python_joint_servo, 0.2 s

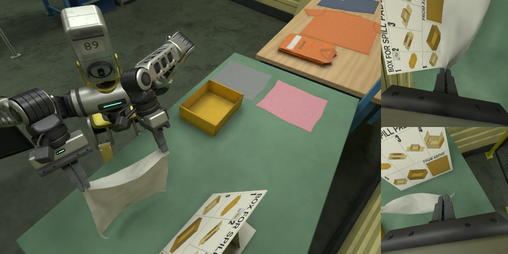R joints 134 17 -99 55 -69 92 -156, 550 -109 1129, 46 12 -88, 26 -97 0, 2. L joints 152 15 -124 76 -56 84 151, 495 110 1093, 45 12 -89, -86 -22 -46, 2. Torso joints 218. Base. Camera 868 27 1622, -59 27 -76, 40 92 2
right.servo_j([2.344, 0.304, -1.729, 0.965, -1.205, 1.602, -2.717])
right.gripper.move(0.002)
left.servo_j([2.646, 0.258, -2.160, 1.322, -0.975, 1.472, 2.630])
left.gripper.move(0.002)
torso.move(0.218)
base.move(0.000, 0.000, 0.000)

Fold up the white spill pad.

right.servo_j([2.344, 0.304, -1.729, 0.965, -1.205, 1.602, -2.718])
left.servo_j([2.646, 0.258, -2.160, 1.323, -0.975, 1.471, 2.631])
left.gripper.move(0.004)
